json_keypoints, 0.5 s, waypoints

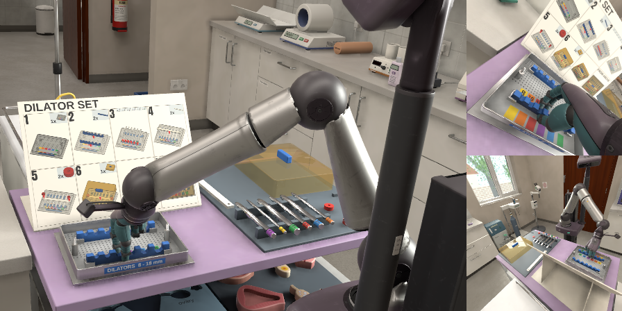R 412 401 22, 2 -6 -100, 100 -9 2, 7, tips 15 37 125, 24 58 125, 7 59 125, -10 42 56, -22 41 51. Base. Camera -605 758 679, 80 -47 -36, -48 -87 8
{"arm": {"points": [410.3, 407.6, 142.2, 398.5, 401.9, 22.2, 425.6, 399.6, 22.7], "thumb": [14.9, 36.5, 124.7], "index": [24.1, 58.4, 125.0], "middle": [6.8, 59.1, 124.9], "ring": [-10.4, 42.0, 56.1], "little": [-21.9, 41.4, 51.3]}, "base": [0.0, 0.0, 0.000]}

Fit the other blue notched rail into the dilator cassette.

{"arm": {"points": [410.6, 407.3, 140.5, 396.3, 401.7, 20.4, 428.4, 398.9, 21.0], "thumb": [15.0, 32.5, 124.7], "index": [24.3, 61.9, 125.6], "middle": [6.5, 62.5, 125.3], "ring": [-10.4, 41.2, 56.1], "little": [-21.3, 41.0, 51.7]}, "base": [-0.1, 0.0, 0.000]}
